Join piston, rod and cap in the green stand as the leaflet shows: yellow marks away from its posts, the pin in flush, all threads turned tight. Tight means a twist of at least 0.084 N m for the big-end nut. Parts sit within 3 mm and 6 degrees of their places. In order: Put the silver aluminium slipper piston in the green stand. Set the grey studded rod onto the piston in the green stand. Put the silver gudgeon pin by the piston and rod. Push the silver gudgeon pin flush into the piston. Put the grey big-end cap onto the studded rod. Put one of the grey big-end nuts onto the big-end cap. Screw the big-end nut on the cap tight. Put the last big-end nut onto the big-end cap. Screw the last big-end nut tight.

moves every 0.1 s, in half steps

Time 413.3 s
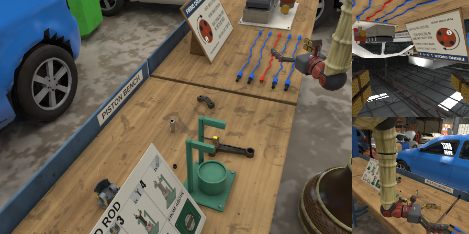C540 R606650533477507597403504476132e634541469

R502498501500500500460
R499490497496506507460
R495480496493514519460
R476474481486526538500
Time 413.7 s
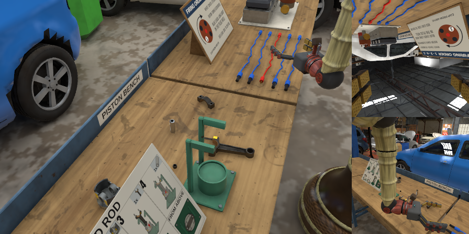C540 R605649533481508598402497481132e635539468

R448474461476540557500
R423482444468548569460
R409492435467548571460
R406500434466546566466
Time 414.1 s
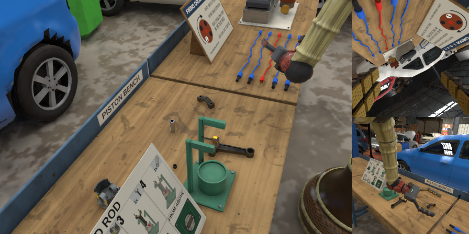C540 R588646520508528596418448522102e635535466

R405504431466544561500
R404506433465542557500
R406510434465540552500
R404512433465540549500
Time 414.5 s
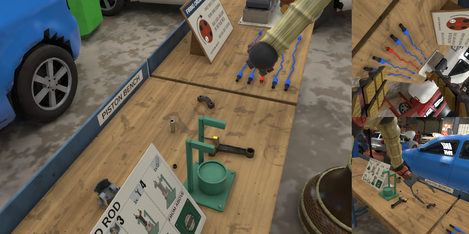C540 R567648505519556581456431558082e631537465

R405514431465538548500
R405514431465538545500
R405516431464540542500
R404516433463540540500
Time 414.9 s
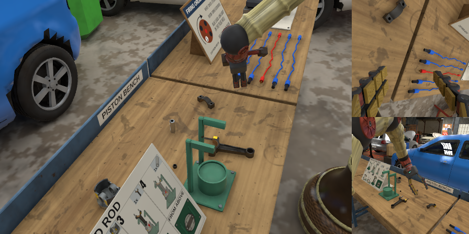C540 R548651491519577561494439579082e624542466

R404518433462538537500
R403516430461540534500
R403516430459542533500
R404516433458542531500
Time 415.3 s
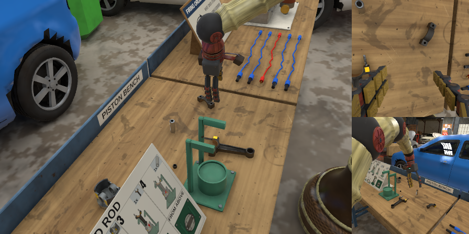C540 R524656473511595528536470588082e617551468

R407516434456544530500
R425512445460540523500
R451504465470530516500
R476500481482516509500
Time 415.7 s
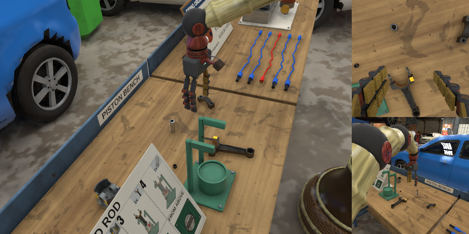C540 R510659463501600502561497579082e612561472

R495496493491506505500
hold
hold
hold
hold
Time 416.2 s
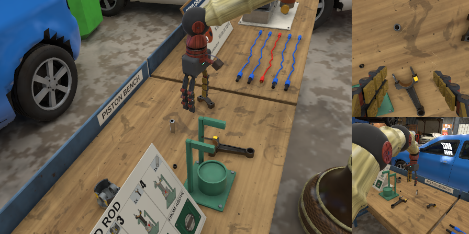C540 R509659463500600500562500579082e611561473

hold
R507496499
R509494500
hold
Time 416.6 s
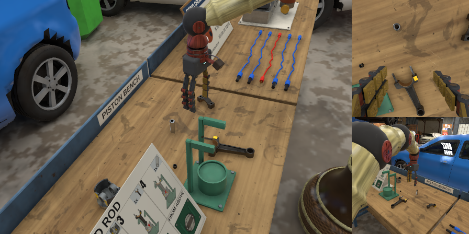C540 R510658463500600500562500579082e612560473

hold
hold
hold
B501501500
B504502500
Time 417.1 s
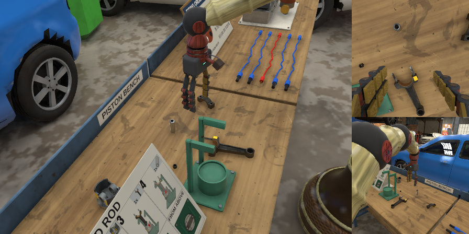C540 R510658463500600500562500579082e612560473

B507503500
R501498498 B509504500
B512505500
B515506500
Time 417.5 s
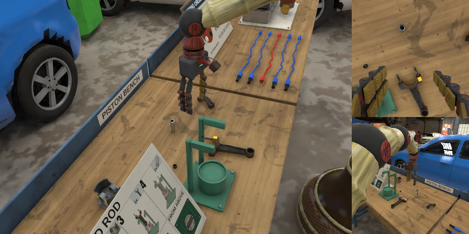C540 R507659460500600500562500579082e608561470

B518507500
B520509500
B522510500
B524510500
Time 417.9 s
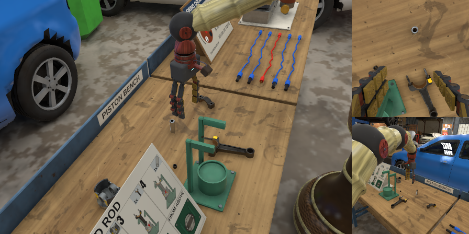C540 R499659454500600500562500579082e601561464

B526511500
B528512500
B529513501
B531514501
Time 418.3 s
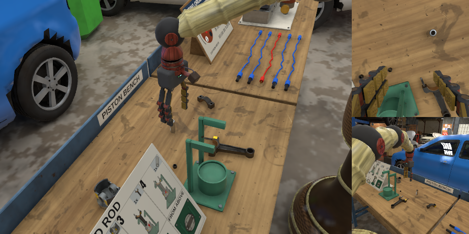C540 R490659445500600500562500579082e592561456

B532514500
B533514500
B534515500
B534515500
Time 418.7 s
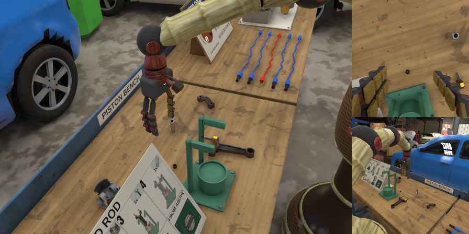C540 R478658435500600500562500579082e580561445

B534515500
B535515500
B535515500
B534514500
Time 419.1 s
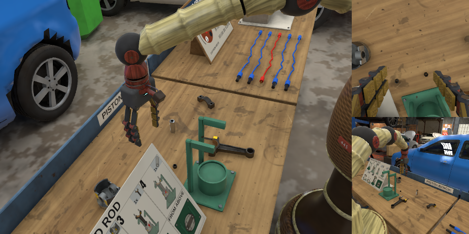C540 R467658426500600500562500579082e568560435

B533514500
B532514501
B531514501
B530513500
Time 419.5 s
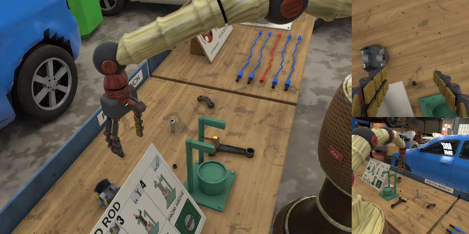C540 R454658414500600500562500579082e556560425

B528512500
B527512500
B525511500
B523510500
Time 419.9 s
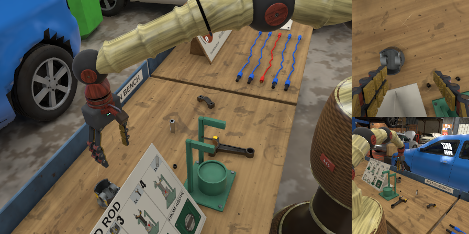C540 R444659406500600500562500579082e546560416

B520509500
B518508500
B516507500
B513505500
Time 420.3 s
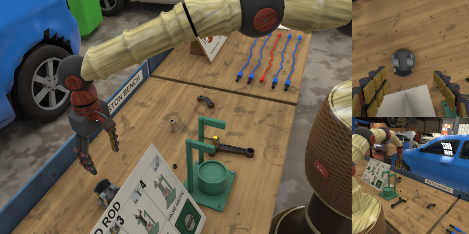C540 R438658400500600500562500579082e540560411

B510504500
B507503500
B505502500
hold
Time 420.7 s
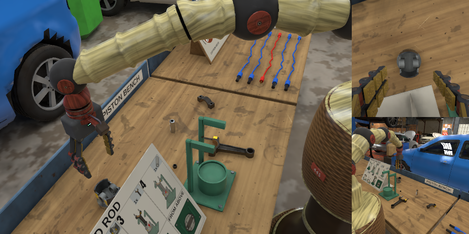C540 R435658398500600500562500579082e537560408

hold
hold
hold
hold
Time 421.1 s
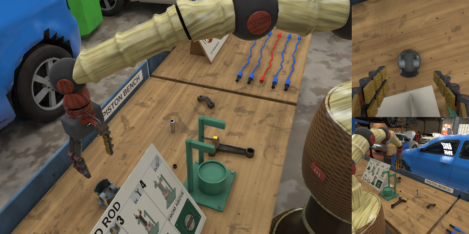C540 R435658398500600500562500579082e537560408

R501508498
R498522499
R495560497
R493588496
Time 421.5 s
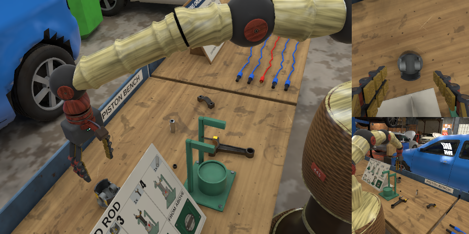C540 R434662397500600500562500579082e535566408

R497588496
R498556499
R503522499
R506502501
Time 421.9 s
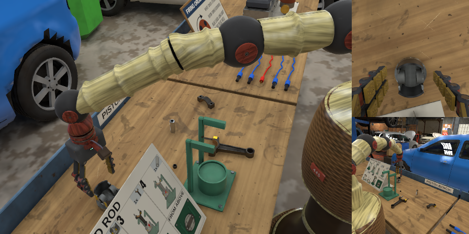C540 R432679397501600500562499579082e533576408

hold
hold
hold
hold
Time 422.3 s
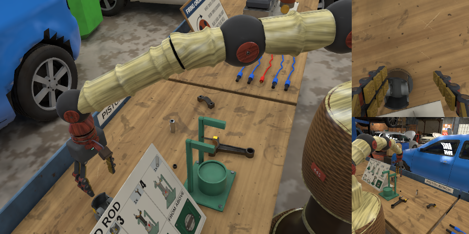C540 R433679397500600500562500579082e533576408

R504494500499486502500
R505490498499468502500
R506486496502442501500
R508488493502420501500
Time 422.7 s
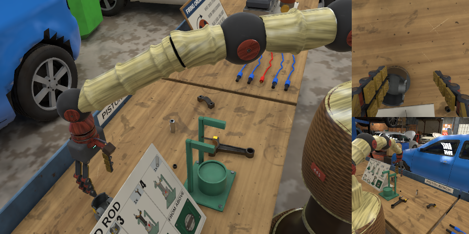C540 R433678397500600500541500591082e533574407

R507490490500408500500
R508492488500404500500
R509492487502404501500
R512492486502404501500
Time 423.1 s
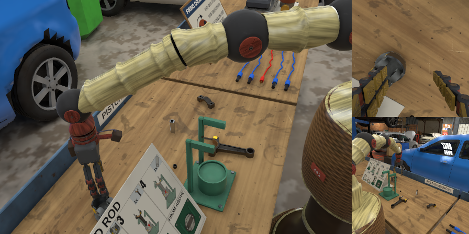C540 R434677394500600500471500596082e534572406

R510492485500404500500
R509494487501404498500
R509498487503404499500
R509498487500404500500
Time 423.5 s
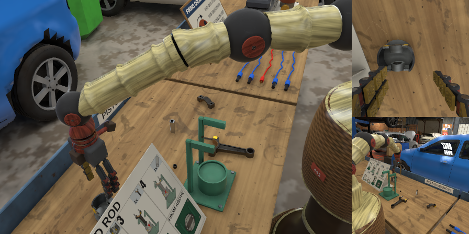C540 R435677391500600501415500552082e534571404

R509496487500404500500
R509498487500404500500
R509500487500404500500
R510502489500404500500
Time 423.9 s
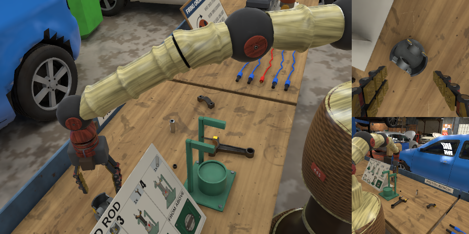C540 R436677388500600500402500483082e535570403

R507502490500406500500
R506504492500412500500
R504504495499432502500
R505502498499456502500
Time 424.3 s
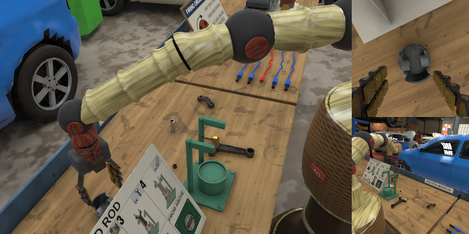C540 R437679386500600500431500428082e535570402

R504498500500480500500
hold
R504496502500500500500
hold
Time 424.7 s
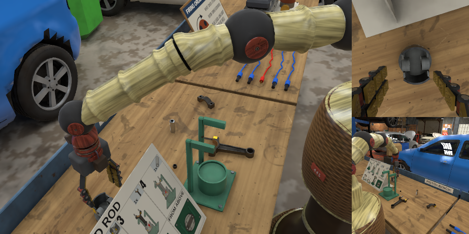C540 R437679386500600500438500421082e535570402

R504500497
R503516484500498500500
R505532471500494500500
R506536478
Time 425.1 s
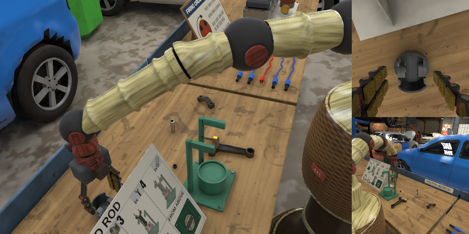C540 R437684382500600500440500420082e534574400

R504528493500500500471
R503520499
R504516502
R506510501
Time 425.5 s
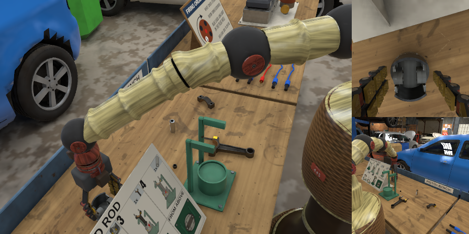C540 R437689382501600500440500420080e533578400

hold
hold
R502494501
R502496501
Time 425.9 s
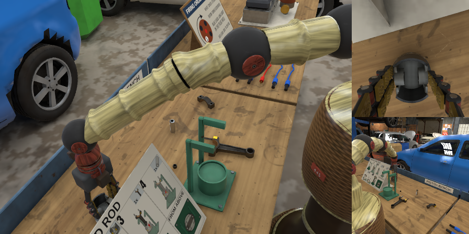C540 R437690382500600500440500420061e533578400

hold
hold
R504488502500500500490
R502476501
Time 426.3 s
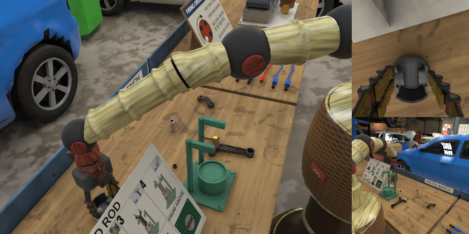C540 R437689382501600500440500420060e533578400

R496446498498506504500
R490418497499514506500
R478390496496526512500
R470378494496538513500
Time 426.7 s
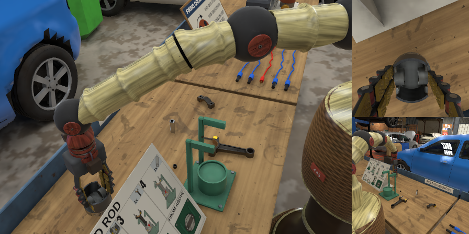C540 R433671381494600498429495430060e536568400

R468372493495546515500
R472374493492552516500
R480374495488558514500
R489370495485564513500
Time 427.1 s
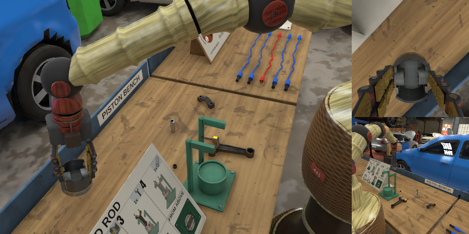C540 R427648380484599497410484459060e540553401

R497368496483572512500
R504370497479578510500e526452502
R516374499476586508500
R527380500472592506500
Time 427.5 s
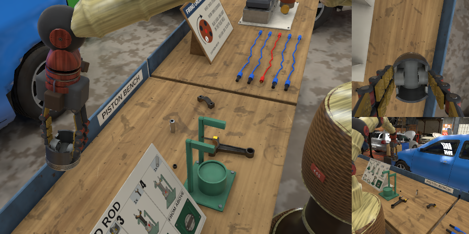C540 R428618379472596495407475528060e549536402

R537386502471594506500
R545398504468594502500
R553414506467594499500
R559426507466594497500
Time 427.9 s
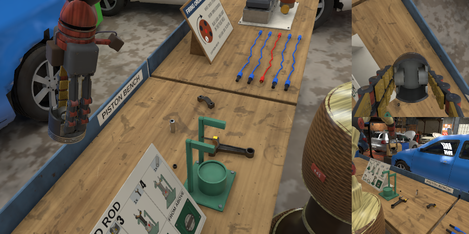C540 R436600380467594494443485581060e563520404

R565438508467592495500
R572446508466592492500
R578460509466594492500
R583470512467594490500
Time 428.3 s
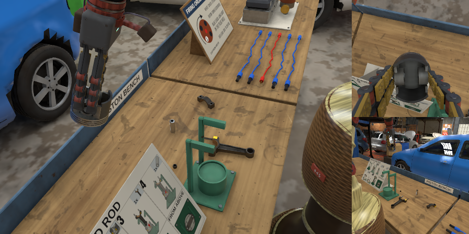C540 R453589381466594494518513597060e578508406

R590484513468594489500
R596494514470594488500
R602510515472594484500
R607524515473594482500
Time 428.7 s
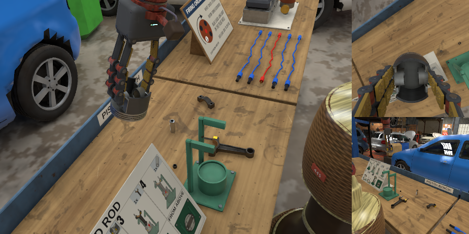C540 R474590384472596495578526557060e593499409

R608540515478590480500
R609554518482586478500
R605566518486580478500
R598574517491572478500
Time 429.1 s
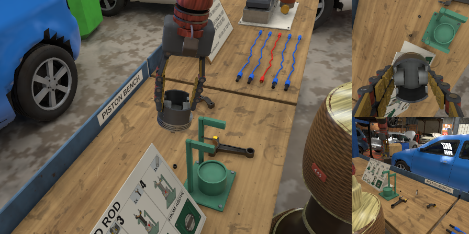C540 R497603388483599497599516496060e604496410

R593582515496562476500
R582582514498552477500
R561564512500536482500
R540540509502522487500
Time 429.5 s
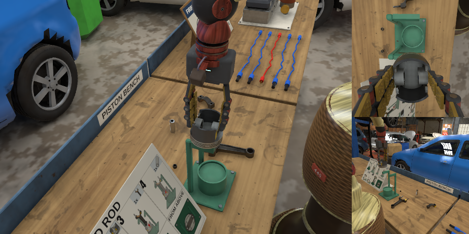C540 R512619390498600500593502463060e604497410

R520516505501512494500
R508502502
hold
hold
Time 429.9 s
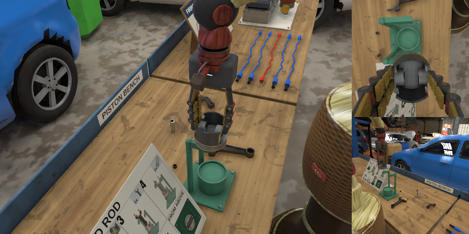C540 R513621390499600500592501460060e603498410

hold
hold
R500496504
hold
R501494503
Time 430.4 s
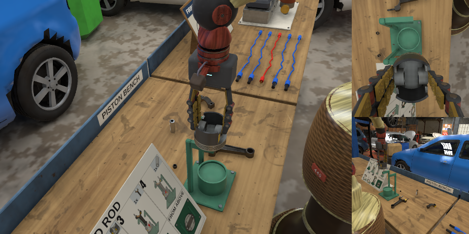C540 R513621391499600500592501460060e603498410

Re494512499
hold
hold
B496499500
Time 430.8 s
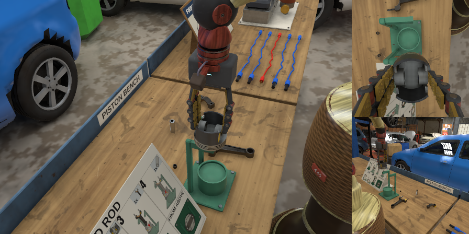C540 R513620391499600500592501460060e603498410

R501496503 B484495500
B469491500
B460488500
B459488499
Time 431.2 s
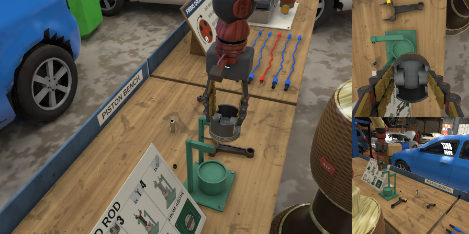C540 R525620399499600500592501460060e614498417

B468491499
B483495500
hold
hold
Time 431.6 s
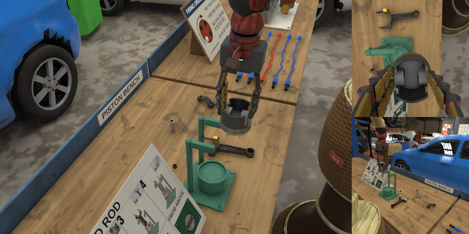C540 R530621402499600500592501460060e619499422

hold
hold
hold
hold
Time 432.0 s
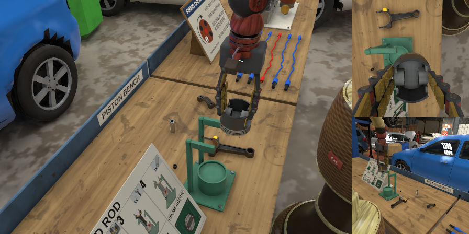C540 R531620403499600500592501460060e621498422

hold
hold
R518488504
R544476510
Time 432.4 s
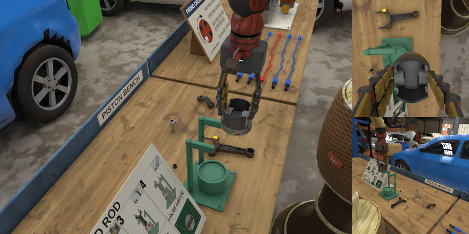C540 R532620403500600500592501460060e622498422

R576464517
R602460524
R616468523
R617482520
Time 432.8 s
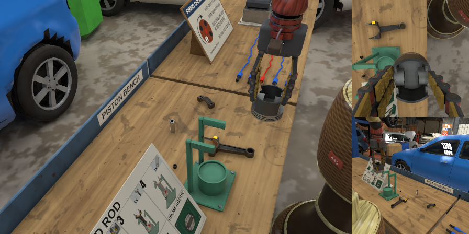C540 R554613407498600500592502460060e643493426

R611510515
R601538512
R569574505
R529598494499500497500
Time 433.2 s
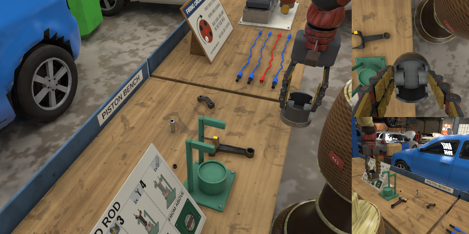C540 R572625409499600500592501460060e656493429

R486606487
R454600484
R432590484
R423582484
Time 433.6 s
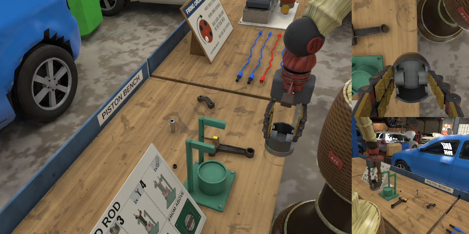C540 R561647405501600500592499460060e633499423

R414570484
R405562485
R401554485499500502500
R402548485
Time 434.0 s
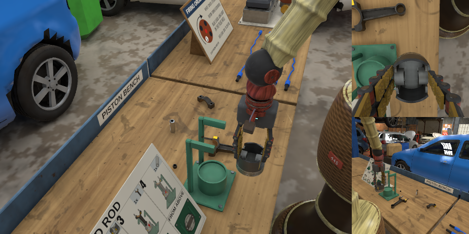C540 R541662401502600500592499460060e609510418

R423532489
R449516495
R476502499
R493494501
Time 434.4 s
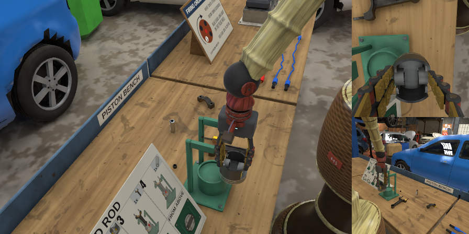C540 R532666399501600500592499460060e599516416

hold
hold
R474496512
R449494522
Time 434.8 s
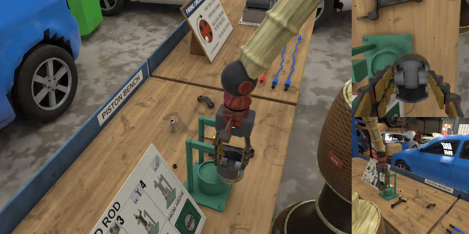C540 R528666400500600500592500460060e597517416

R441494525
R450498524
R466504519
R481508511
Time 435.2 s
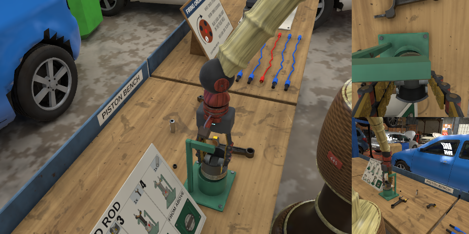C540 R518667404501600500592499460060e590521418

R493510505
R496510503
R501512503
R502510501
